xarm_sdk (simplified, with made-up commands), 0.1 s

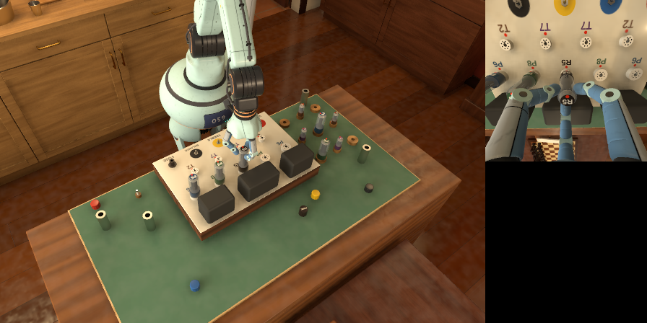R 418 -146 165, 0 0 -100, 52 85 0, 25, tips 0 -18 145, 18 11 146, -19 10 145. Base. Camera 1014 -583 999, -52 38 -77, 57 82 3
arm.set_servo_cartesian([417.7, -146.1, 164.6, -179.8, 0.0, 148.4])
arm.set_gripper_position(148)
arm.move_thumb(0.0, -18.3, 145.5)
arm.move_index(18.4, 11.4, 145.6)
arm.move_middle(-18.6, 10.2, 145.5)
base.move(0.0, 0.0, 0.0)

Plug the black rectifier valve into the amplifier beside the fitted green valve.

arm.set_servo_cartesian([417.1, -145.8, 163.9, -179.8, -0.1, 148.4])
arm.set_gripper_position(185)
arm.move_thumb(0.0, -22.4, 145.5)
arm.move_index(22.4, 13.4, 145.6)
arm.move_middle(-21.6, 12.2, 145.5)
base.move(-0.1, 0.0, 0.0)
